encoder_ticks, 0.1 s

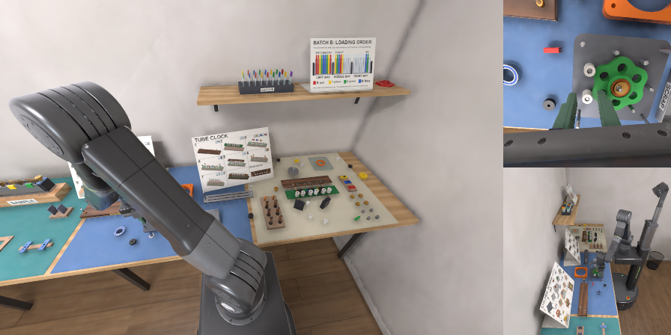R joints -58 43 93 0 43 49, 366 365 83, 0 0 -100, 16 -99 0, 29. Torso joints 495. Base. Head -9 41. Camera -86 -10 723, 74 -11 -66, -15 -99 0
1389,2538,3111,2045,2541,2602,29,495,0,0,2048,1951,2519

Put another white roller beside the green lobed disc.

1389,2538,3111,2045,2541,2602,26,495,0,0,2048,1951,2519
